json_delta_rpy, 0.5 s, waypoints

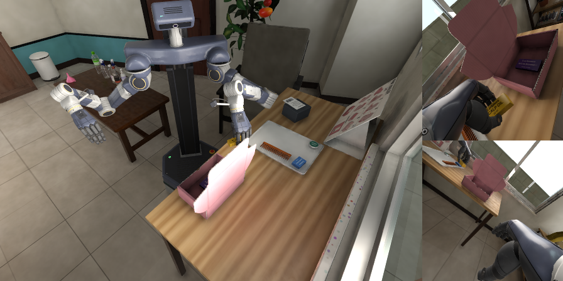R 351 -420 933, 13 11 -99, 76 63 17, 84, tips 15 -3 124, 21 96 126, 4 96 125, -12 98 122, -27 97 106. L 472 227 910, 0 1 -100, -99 -14 0, 24, tips 16 -24 124, 21 -65 126, 4 -63 125, -12 -61 122, -27 -60 109. Base. Camera 1174 13 1621, -71 9 -70, 15 99 -2

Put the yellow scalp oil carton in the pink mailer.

{"right": {"position": {"x": -0.1, "y": -0.2, "z": -0.2}, "rotation": {"roll": 0.1, "pitch": 0.0, "yaw": 0.0}, "grip": 0.87, "thumb": {"thumb_x": -0.5, "thumb_y": 0.4, "thumb_z": 0.1}, "index": {"index_x": 0.0, "index_y": -0.1, "index_z": 0.0}, "middle": {"middle_x": -0.4, "middle_y": -0.2, "middle_z": -0.4}, "ring": {"ring_x": 0.0, "ring_y": 0.0, "ring_z": 0.2}, "little": {"little_x": -0.3, "little_y": 1.4, "little_z": -0.7}}, "left": {"position": {"x": 83.6, "y": -90.7, "z": -0.6}, "rotation": {"roll": -0.2, "pitch": -0.4, "yaw": -11.3}, "grip": 0.10, "thumb": {"thumb_x": -1.5, "thumb_y": -19.0, "thumb_z": -5.0}, "index": {"index_x": -0.6, "index_y": 10.4, "index_z": -3.1}, "middle": {"middle_x": 0.1, "middle_y": 5.6, "middle_z": -2.1}, "ring": {"ring_x": 0.1, "ring_y": 3.3, "ring_z": -1.1}, "little": {"little_x": 0.0, "little_y": -0.7, "little_z": 0.0}}, "base": {"forward": 0.0, "left": -0.1, "turn_left": 0.0}}
